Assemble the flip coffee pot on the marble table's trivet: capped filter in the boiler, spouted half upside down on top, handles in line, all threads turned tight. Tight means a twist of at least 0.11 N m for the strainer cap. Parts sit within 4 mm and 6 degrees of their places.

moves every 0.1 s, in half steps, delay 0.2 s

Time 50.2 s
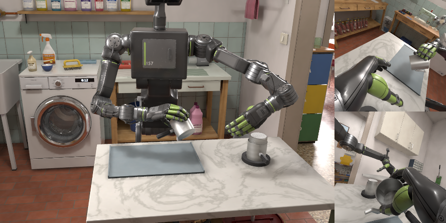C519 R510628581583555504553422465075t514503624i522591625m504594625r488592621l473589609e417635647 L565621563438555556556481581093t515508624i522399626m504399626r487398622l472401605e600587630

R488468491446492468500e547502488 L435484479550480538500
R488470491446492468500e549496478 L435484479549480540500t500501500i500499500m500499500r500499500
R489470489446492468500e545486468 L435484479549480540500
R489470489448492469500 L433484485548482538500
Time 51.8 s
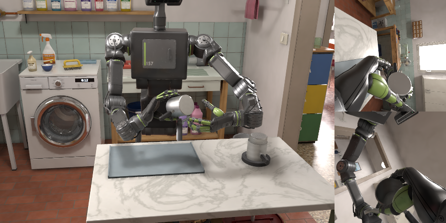C519 R506612575599499489504414550075t515503625i522591625m504594625r488592621l473589609e436630635 L526608558415471544552455572096t515509624i521398625m504398626r487397622l472398604e588607631

R499498502 L462486522
R499498502 L470490516t500494500i500505500m500505499r500506500l500504502
L479492511t500488500i500512500m500511499r500512500l500509504
L486494508i500511500m500511500r500512500l500509504
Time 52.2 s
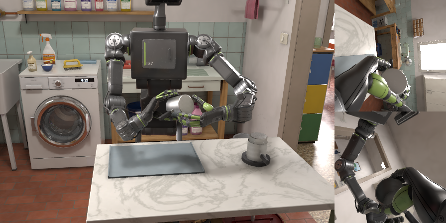C519 R505612575599498489504414551075t515503625i522591625m504594625r488592621l473589609e436630635 L517606562414472544552454572096t515509624i521398625m504398626r487397622l472399604e590609634

Lt500504499i500509499m500511500r500510500l500507503
L496496505t500494502i500503501m500501500r500501500l500501501
Lt501476503i500508502m500503500
Lt502460501i500512502m500504500
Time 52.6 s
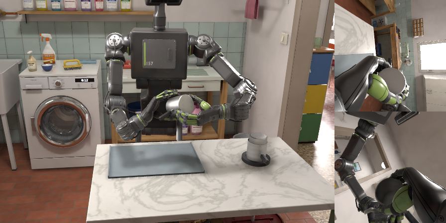C519 R505611575599498489504414551075t516503625i522591625m504594625r488592621l473589609e436630635 L515605563414472543551454572080t515505625i521410625m504409625r487411622l472408608e590609634

L497498503t501466500i500516501m500508500r500501500
Lt500470499i499520500m500512499r501508500l500499500
Rt500529498i499485500m500491499r500495500 Li499521500
R499498504t500510500i500495500m500497500r500498500 Lt499471499m501512499
R497498503t500499500i500501500m500501500r500501500l500501500 Lt499469499i500519500r500507500
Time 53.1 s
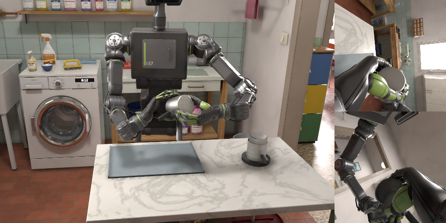C519 R505612575599498489504414551075t516503625i522591626m504593625r488591621l473589609e436630635 L515605563414472544552454572076t516497626i521407626m504406625r487409622l472409608e590609634

R495498502t500497500i500503500m500503500r500503500l500503499
R493498502t500496500i500505500m500505500r500505500l500505498
R477498504t500491500i500510500m500510500r500509500l500511495
R463498507m500507500r500508500
R470498506i499504500m500503500r500506500l499509496 Le491508501
